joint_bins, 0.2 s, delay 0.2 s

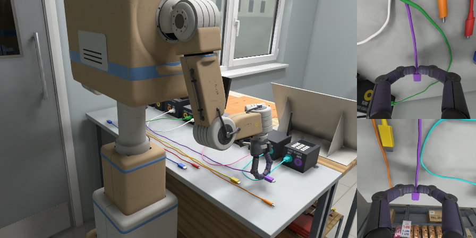R joints 2 10 4 94 -50 -97 43, 314 -360 836, 2 -27 -96, 100 5 1, 2, tips 0 -10 130, 0 8 130. L joints -3 14 18 94 -30 -85 -6, 313 469 836, 9 25 -97, -95 33 0, 1, tips 0 10 130, 0 -8 130. Torso joints 645. Base. Camera -466 -789 1373, 61 70 -36, 76 -65 2

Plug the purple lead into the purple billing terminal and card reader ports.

141 135 138 116 113 141 92 0 128 128 128 128 128 128 138 125 103 128 122 123 125 0 128 127 127 128 129 127 128 128 128 128
